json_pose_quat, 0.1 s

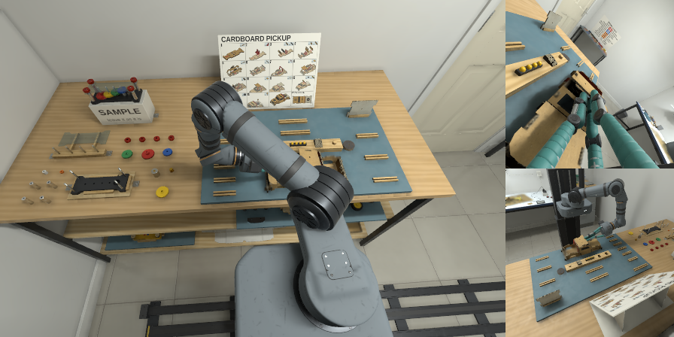R 454 -19 114, 0 -97 -24, 0 -24 97, 9. Base. Camera 10 165 775, 54 -3 -84, -6 -100 0
{"arm": {"position": [0.454, -0.019, 0.114], "rotation": [0.616, 0.788, -0.001, 0.001], "gripper": 0.009}, "base": [0.000, 0.000, 0.000]}

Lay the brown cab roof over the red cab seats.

{"arm": {"rotation": [0.615, 0.788, -0.001, 0.001], "gripper": 0.025}}
